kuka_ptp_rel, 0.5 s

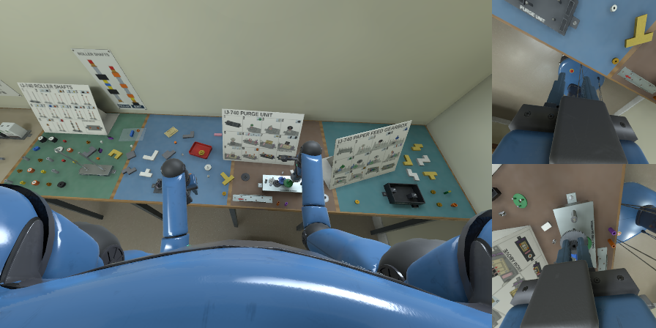R joints 2 10 90 0 -100 88, 497 -230 925, 0 0 -100, -100 1 0, 16. L joints 9 -8 117 0 -108 8, 375 265 959, 0 0 -100, 30 -95 0, 33. Torso joints 817. Base. Camera 97 3 1726, 50 2 -87, 5 -100 0

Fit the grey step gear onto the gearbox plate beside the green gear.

R: PTP_REL {A1 -0.05, A2 0.01, A3 -1.90, A4 -0.01, A5 1.88, A6 0.05}
R: GRIP(0.0)
L: PTP_REL {A1 0.04, A2 0.03, A3 -0.05, A4 0.01, A5 0.01, A6 -0.04}
